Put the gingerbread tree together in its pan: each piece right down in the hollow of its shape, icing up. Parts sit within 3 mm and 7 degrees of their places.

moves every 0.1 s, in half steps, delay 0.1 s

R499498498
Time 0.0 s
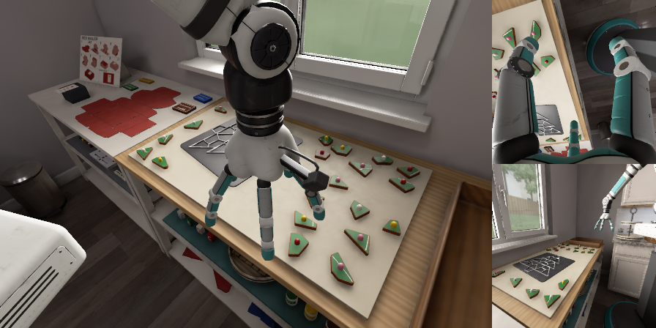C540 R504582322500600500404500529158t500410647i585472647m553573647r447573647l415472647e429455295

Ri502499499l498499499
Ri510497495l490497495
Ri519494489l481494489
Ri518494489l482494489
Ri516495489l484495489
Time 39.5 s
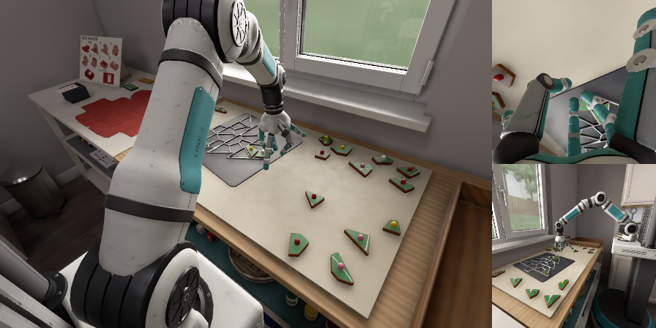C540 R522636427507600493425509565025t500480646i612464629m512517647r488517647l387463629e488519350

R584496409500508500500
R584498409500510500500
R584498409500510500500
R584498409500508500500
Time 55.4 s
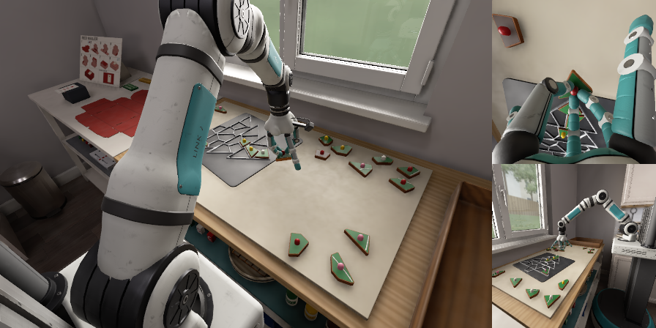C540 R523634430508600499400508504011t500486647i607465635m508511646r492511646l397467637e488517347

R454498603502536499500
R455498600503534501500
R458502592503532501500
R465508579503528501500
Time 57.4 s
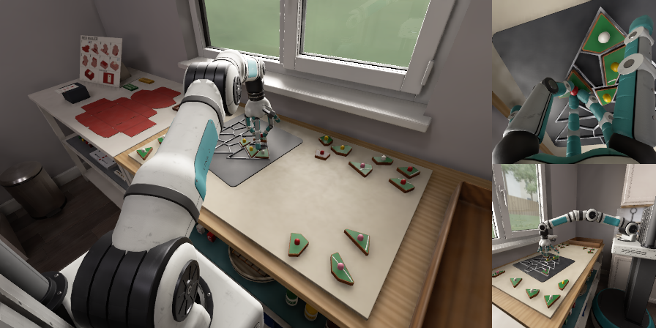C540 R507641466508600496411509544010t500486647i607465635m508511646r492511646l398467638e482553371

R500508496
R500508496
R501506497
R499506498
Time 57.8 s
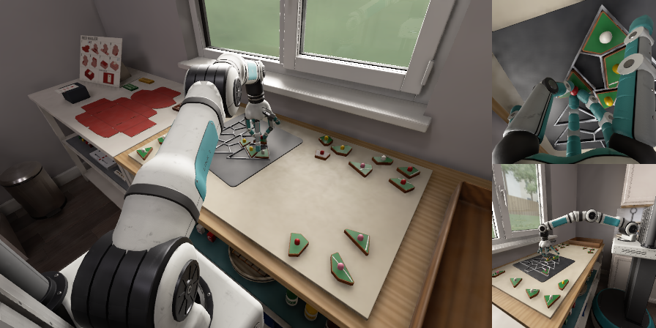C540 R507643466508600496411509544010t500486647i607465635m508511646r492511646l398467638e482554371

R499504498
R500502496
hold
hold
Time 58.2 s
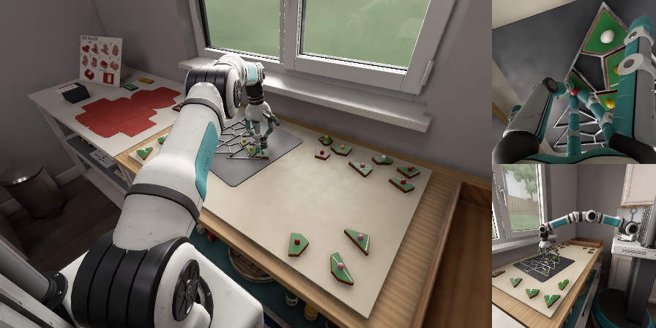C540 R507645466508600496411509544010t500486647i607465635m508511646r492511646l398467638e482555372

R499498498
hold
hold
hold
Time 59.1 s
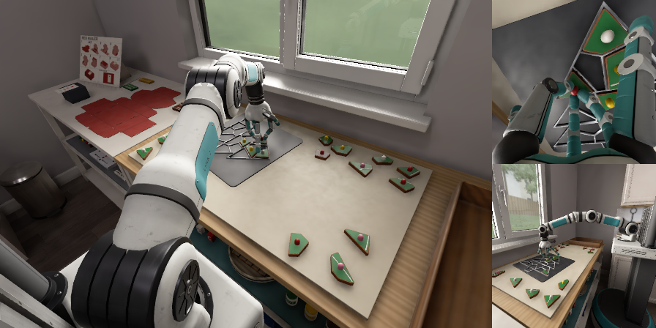C540 R507644466508600496411509544012t500485647i607465635m508512647r492511646l398467638e482555372

Rm501501500
R501492497t500495500m503504500r497504500l499500500
R499490498i503499497r497504500l494498496
R499484498i504499496l492497494
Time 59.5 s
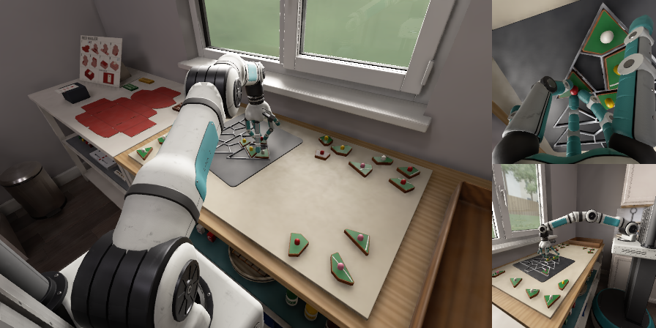C540 R507644466508600496411509544018t500482647i607465634m510514646r490513646l397467638e482554372

R501480497l495498495
R506476495500498500500r499501500l496499496
R516474492500494500500l496499496
R541476483500484500500
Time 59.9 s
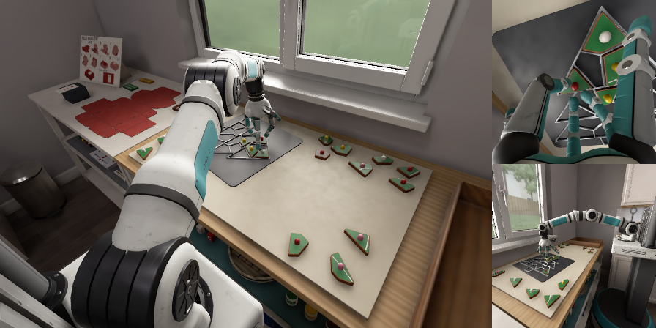C540 R508640466508600496410509543023t500480647i607465635m511516646r488516646l391465633e482553371

R567478477499472498500l497499498
R590482469499462498500
R606486465499456498500
R614490463501454497500
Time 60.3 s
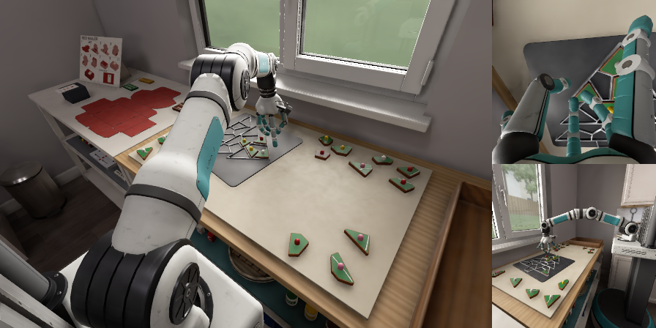C540 R521636462509600497404510525024t500480647i607465635m512516646r488516646l387464629e488548368

R616492462501452497500
R616494462501452497500
R614498463501452497500
R614498463501452497500
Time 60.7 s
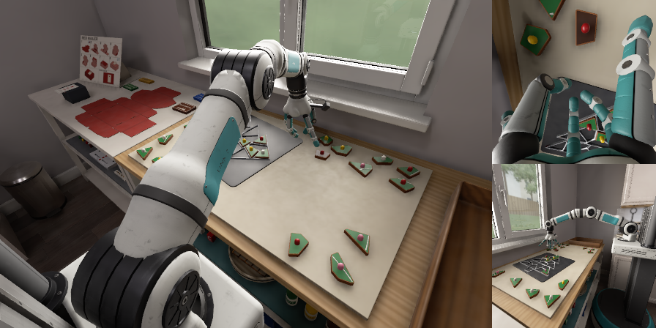C540 R550635453511599502402511485024t500480647i607465635m512516646r488516646l387464629e502547362

R610498465501454497500
R600504466501458497500
R586506471501464497500
R567508477501472497500
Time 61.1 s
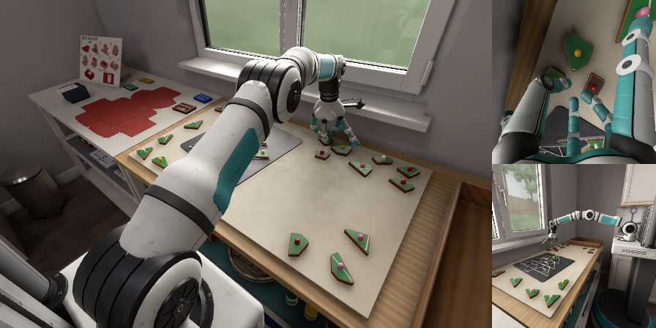C540 R571635447511599505411512457024t500480647i607465635m512516646r488516646l387464629e510552359

R545508483501480497500
R524506490502488499500
R511504494
R505500497
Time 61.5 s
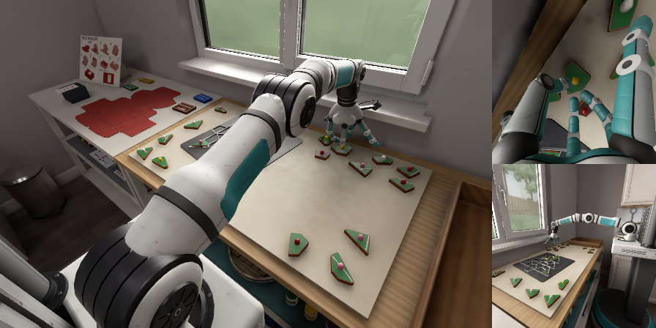C540 R582638444511599508419513442024t500480647i607465635m512516646r488516646l387464629e516558358

hold
hold
hold
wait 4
R500512496t500503499i506498494m498498500r502498500
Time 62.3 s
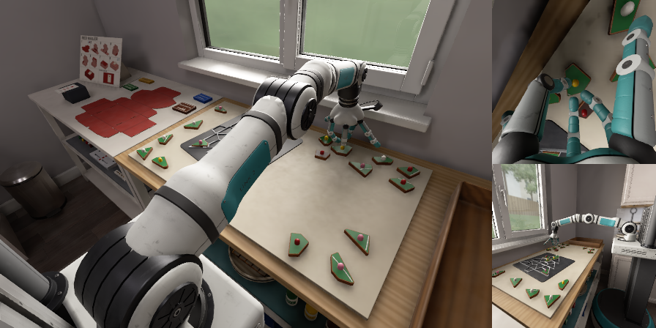C540 R582638444511599508419514443024t500480647i607465635m512516646r488516646l387464629e516559358

R497526495t500504498i505498495m499498499r501499499l501500501
R497532495t500502500i506498495m500499500r501500500l500499500
R498526496t500503500m498498500r502498500
R501518497t500503501m498497501r502497501
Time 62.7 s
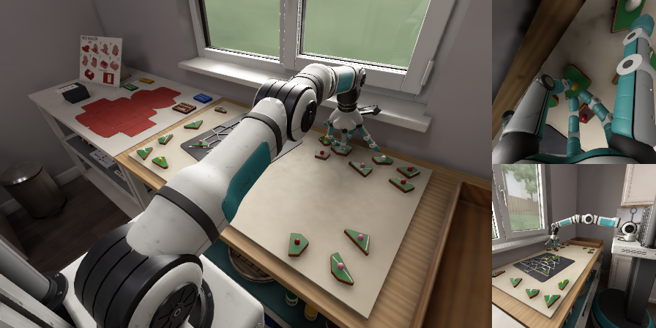C540 R582643444511599508419513443019t500483646i608465634m511514646r489515646l387463629e516560358

R501510497t500504500m497497500
Rt500504500m497496500r503496500l500501500
R500502496t500501500m497496500r503496500
R500504496t500499500m497496500r503496500
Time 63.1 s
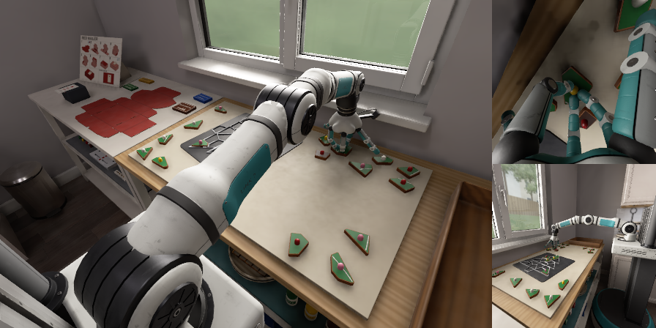C540 R582646444511599508419514443011t500486647i611464631m508511647r492511647l388463630e516562358

Rt500501499m500499499r501499499
Rt500505497i500501500m499498498r502499498l499499499
Ri498501502l501500500
R499498498t500505498i497501502l502500501
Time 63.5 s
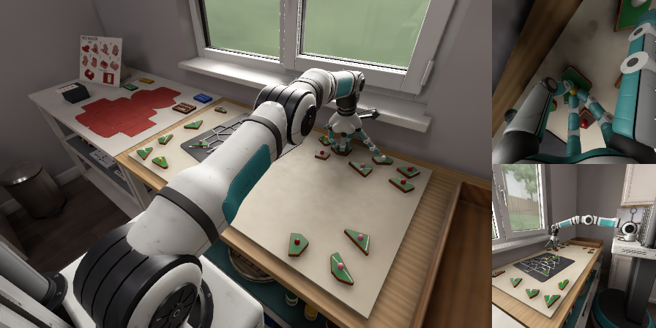C540 R582646444511599508419514443010t500486647i611464631m507510646r492510646l390465632e516562358

R498494496i498500502l502501502
R492484497m498498499r501498499l506502504
R483472502i496501503
R455466510i497501502l504501503
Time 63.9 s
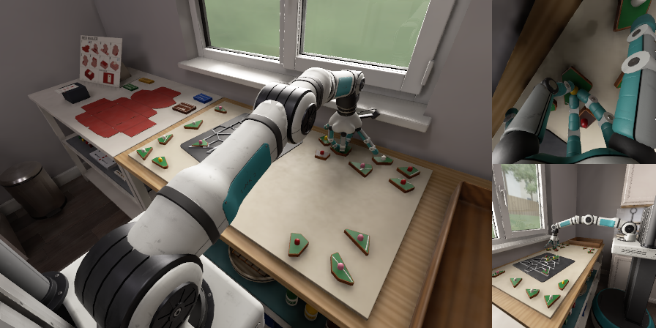C540 R581645444511599508419513443010t500487646i608465634m508511647r493511646l393465634e516560358

R426466518500502500500m498497498l502501502
R398466528499504498500i497501502
R380472533500504500500
R370478536500504500500
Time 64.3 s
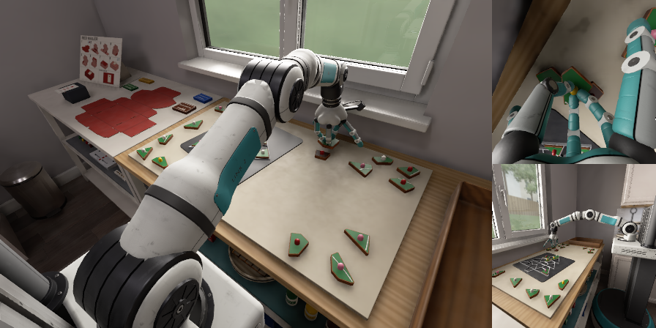C540 R566638448512599508418514444010t500487646i604466636m507511647r492510646l397467638e508548359

R371482533500504500500
R372488535501504502500
R372492535501504502500
R370496536500504500500
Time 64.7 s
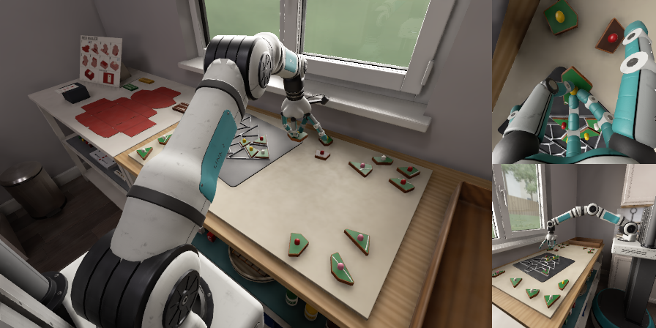C540 R538634457512599508417514447010t500487646i602467638m507511647r492510646l398467638e494540362

R370494536500504500500
R372496535501504502500
R373498534501504502500
R373498534500504500500
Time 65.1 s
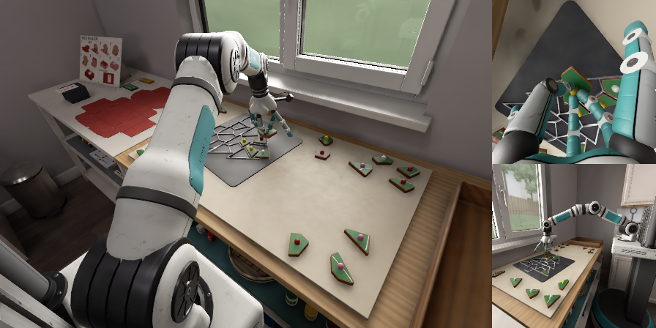C540 R509634465512599507415514449010t500487646i602467638m507511647r492510646l398467638e481539366

R376498535500504500500
R388502531501504502500
R403508526501504502500
R426514518
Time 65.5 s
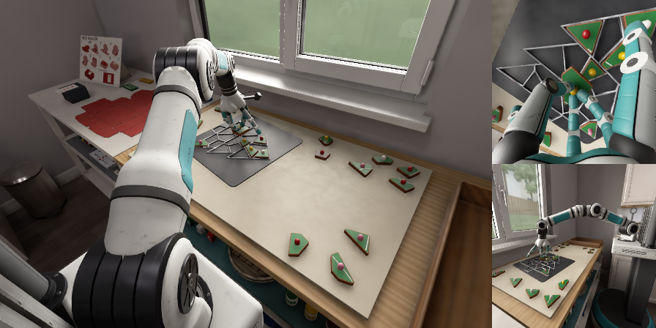C540 R480635474513599507413514452010t500487646i602467638m507511647r492510646l398467638e467548371

R450518512
R471514506t500503499r503498499
R487510500
R496504497
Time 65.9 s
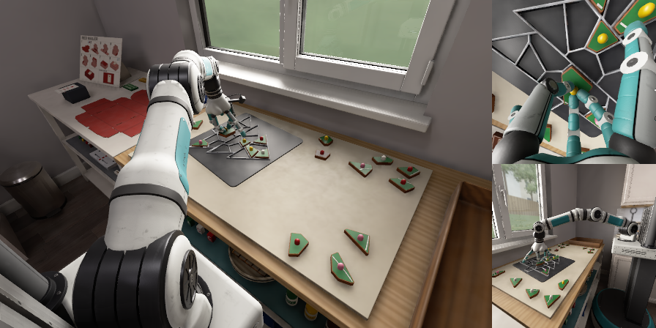C540 R470639477513599506413514453010t500487647i602467638m507511647r492511647l398467638e464553373

hold
hold
hold
R501496497500502500500
hold
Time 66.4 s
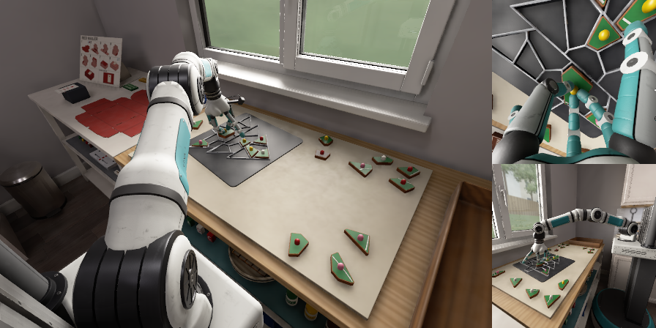C540 R470639477512599507413514453010t500487647i602467638m507510647r493510647l398467638e463553373

hold
R501502497504500498500
R501506497505500497500
R499508498
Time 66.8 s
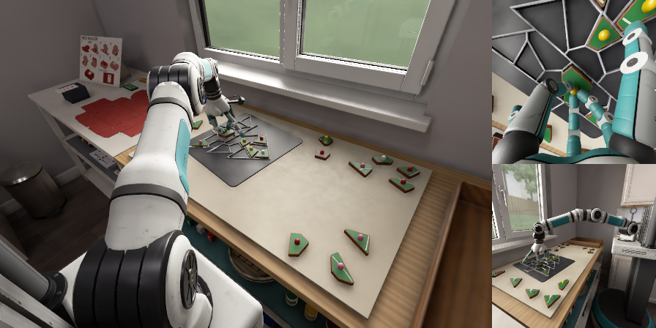C540 R470640477513599508413515454010t500487647i602467638m508510647r493510647l398467638e463552373

R499508498503500501500
R501508497
R500506496
R500506496
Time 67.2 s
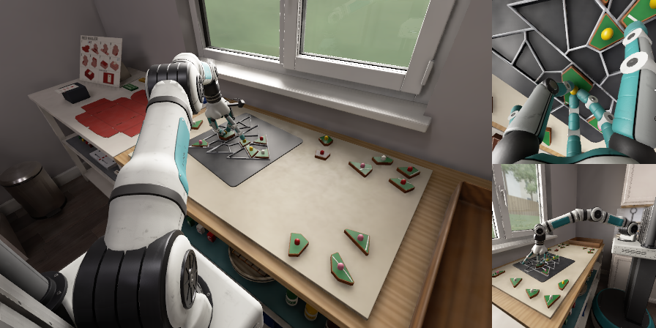C540 R470642477513599509413516454010t500487647i602467638m508510647r493510647l398467638e463553373

R501506497
R501504497
R501502497
hold
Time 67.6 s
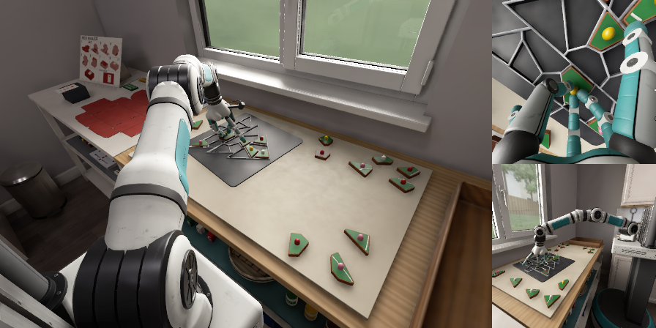C540 R470644477513599509413516454010t500487647i602467638m508510647r493510647l398467638e463553373

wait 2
Rt500502499m499499499r501499499
Rt500499500m499500500r500499500
R500496496m500501500r500501500
Rt500499500m501501500r499501500
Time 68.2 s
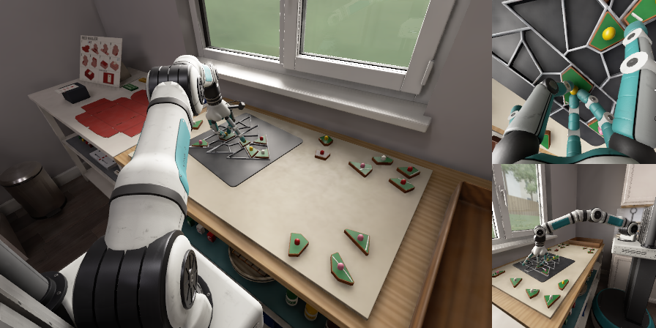C540 R470644477513599509413516454011t500486647i602467638m508511647r492511647l398467638e463554373

Rt500499500
R499496498t500499500m501501500r499502500
R499494498t500495500i501500500m503504500r497504500l499500499
R501490497t500495500i505498496m503505500r496505500l494498496
R501484497i507498494m503504500r497504500l492497493
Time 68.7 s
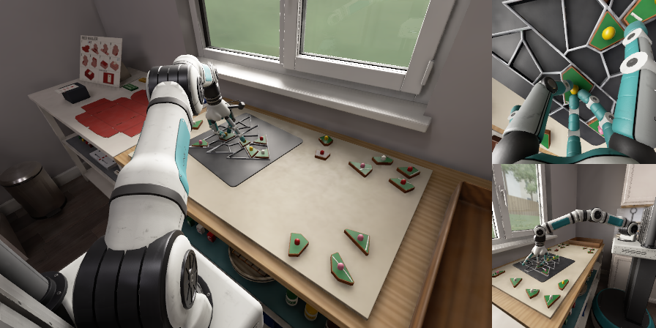C540 R470644477513599509413516454015t500484647i603466638m509513647r491513647l398467638e463553373

R500480496i504499496l492497493
R503476492500504500500l494498495
R509472482500510500500t500500499
R521474458500524500500l498499498
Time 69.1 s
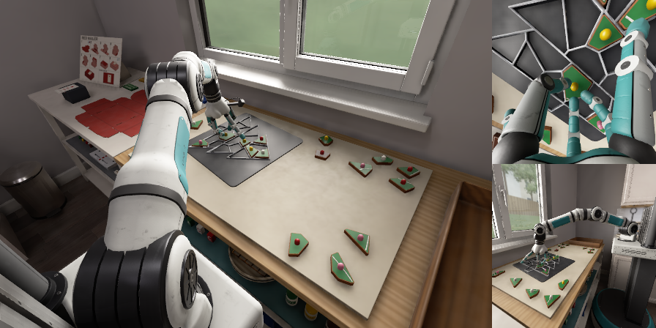C540 R470640477513599509412516455024t500480647i605466636m512516647r488516647l389464631e463551372

R535478432500538500500
R549482407499552503500
R557486392497564504500l497499497
R558490386497568504500
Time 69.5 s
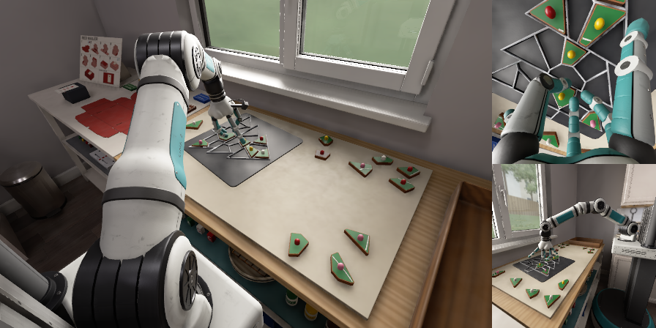C540 R477636463514599505403515481024t500480646i605466636m512517647r488517647l390464632e466535365

R560494385499570503500
R562496385498570501500
R562496385496568502500
R560498385499568503500
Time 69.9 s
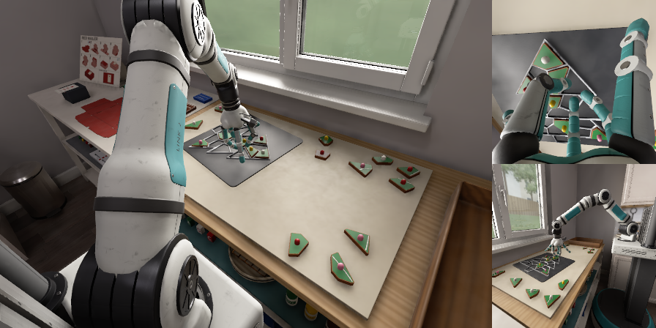C540 R490635439513599498406513532024t500480646i605466636m512517647r488517647l388464630e472519353

R560498385499570503500
R562498385499570503500
R562498385499568503500
R560498385500568500500
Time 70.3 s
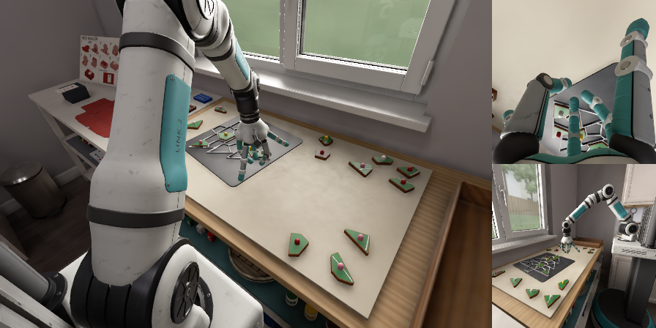C540 R505635410507599492440511579024t500480646i605466636m512517647r488517647l388464630e480507338

R560498385500568500500
R562498385500568500500
R562498385500568500500
R560498385500568500500
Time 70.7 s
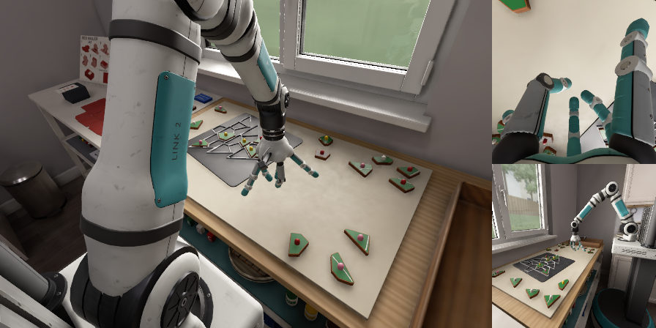C540 R517635388502600490481510598024t500480646i605466636m512517647r488517647l388464630e484502328

R560498385500570500500
R560498385500570500500
R562498385500568500500
R560498385500566500500
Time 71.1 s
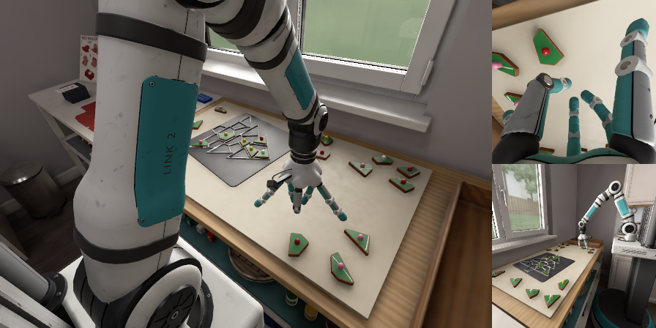C540 R531635360496600492540509591024t500480646i605466636m512517647r488517647l388464630e489497313

R556500387499566498500
R553504398499560498500
R547506413499552498500
R535508432499538498500
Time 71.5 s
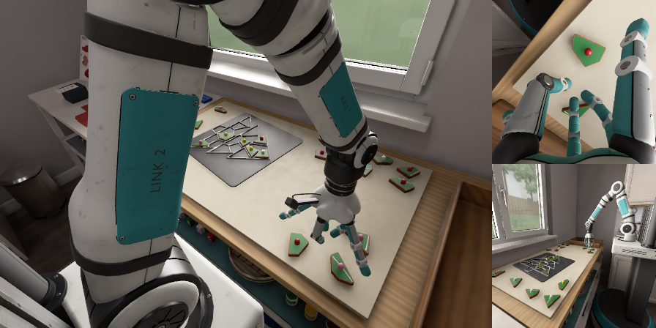C540 R542635340493600495574508566024t500480646i605466636m512517647r488517647l388464630e491496306

R523510452499526498500
R513508473499516498500
R508504489
R503502496
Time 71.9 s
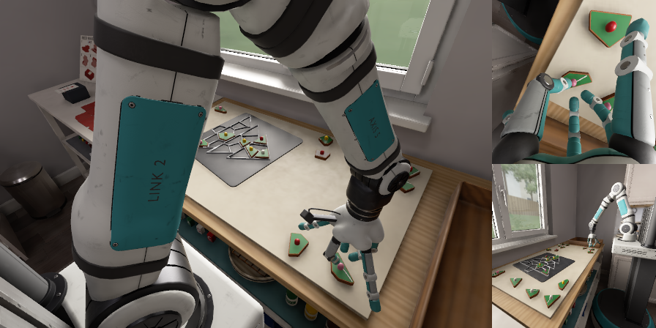C540 R548638328493600497588508547024t500480646i605466636m512517647r488517647l388464630e495496303

hold
hold
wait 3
R498500501
hold
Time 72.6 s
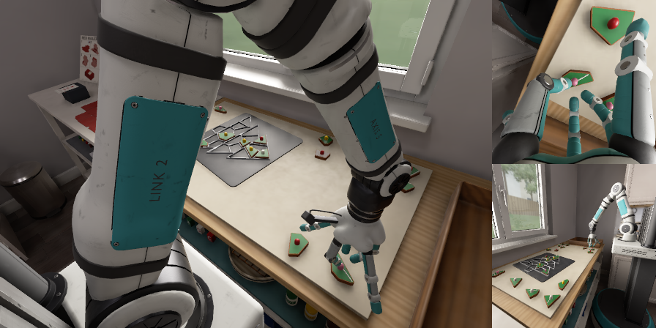C540 R548638328493600496588508547024t500480646i605466636m512517647r488517647l388464630e495496303

hold
R499498498
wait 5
R498514496500502500500t500503500i508497493m498497500r502497500l499500499
R498528496t500502499m499498499r502498499
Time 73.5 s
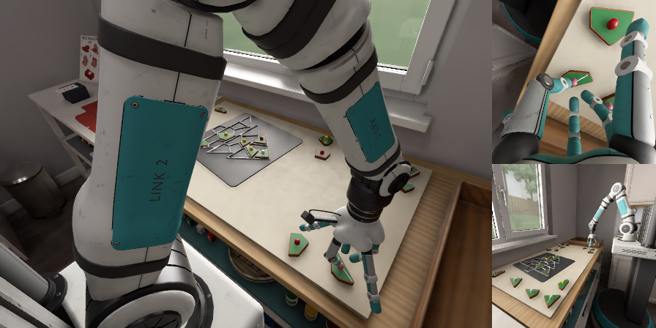C540 R548638329493600496588508547024t500480646i605466636m512517647r488517647l388464630e495496303

R498530496t500503499i504499496m498497499r502497499l502501502
R499526498t500501501i504499497m499498500r501498500l498499498
R499520498t500503501m498497500r502496500l498499498
R499512498t500503501m498497501
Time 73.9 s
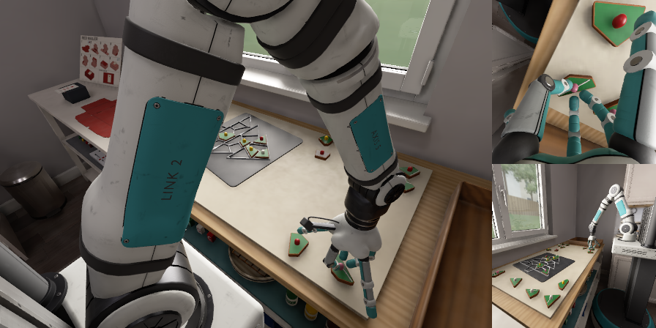C540 R548645328493600496588508547018t500483646i611464631m510514646r490514646l389464631e500499305

R499506498t500505500m497496500r503496500
Rt500505500m497496500r503496500
Rt500500499m497496500r502498500
R499504498t500504497i499500501m499498498r501499498
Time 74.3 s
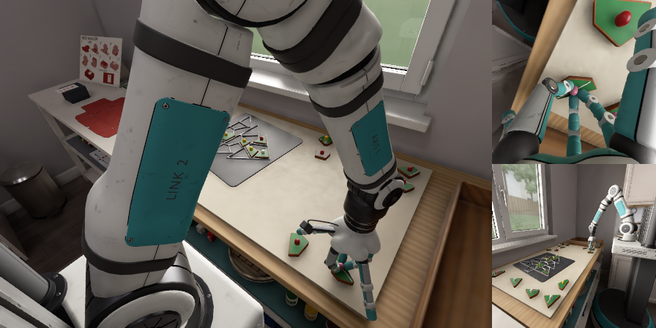C540 R548646328493600497588508547010t500486648i612463629m508510647r492510647l388463630e501499305

Rt500505497i495501504m499499498l502501502
Ri494502505l504501503
R498498496t500504498i494502505l504502504
R497492499t500504498i495502504l503501503
